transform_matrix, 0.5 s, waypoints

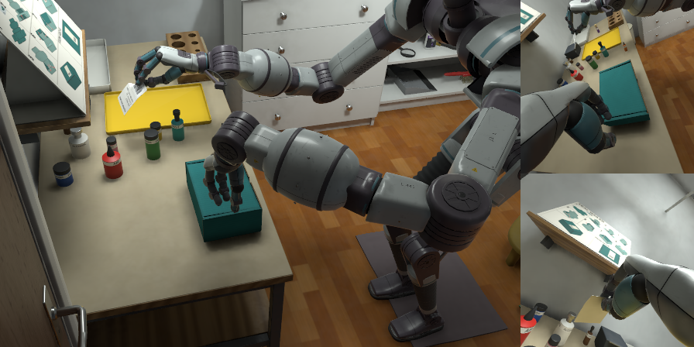R 915 -289 1020, 83 -5 -56, 56 -7 83, 0, tips 21 49 152, 30 63 154, 6 65 154. L 771 204 964, -7 20 -98, -34 92 21, 30, tips 21 -33 153, 30 -83 154, 6 -83 154. Base. Camera 980 1175 1913, -21 -72 -66, -96 26 2
right matrix: 0.076 0.557 0.827 0.915 0.997 -0.068 -0.047 -0.289 0.030 0.828 -0.561 1.020; gripper: 0.000; thumb: 0.021 0.049 0.152; index: 0.030 0.063 0.154; middle: 0.006 0.065 0.154
left matrix: -0.937 -0.343 -0.069 0.771 -0.349 0.916 0.196 0.204 -0.004 0.208 -0.978 0.964; gripper: 0.030; thumb: 0.021 -0.033 0.153; index: 0.030 -0.083 0.154; middle: 0.006 -0.083 0.154
base: 0.000 0.000 0.000

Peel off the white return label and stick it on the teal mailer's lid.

right matrix: 0.069 0.565 0.822 0.842 0.996 -0.082 -0.028 -0.157 0.052 0.821 -0.569 1.030; thumb: 0.023 0.059 0.149; index: 0.029 0.054 0.151; middle: 0.007 0.062 0.152
left matrix: -0.937 -0.343 -0.068 0.770 -0.349 0.916 0.196 0.204 -0.005 0.207 -0.978 0.964; thumb: 0.021 -0.032 0.153; middle: 0.006 -0.082 0.154
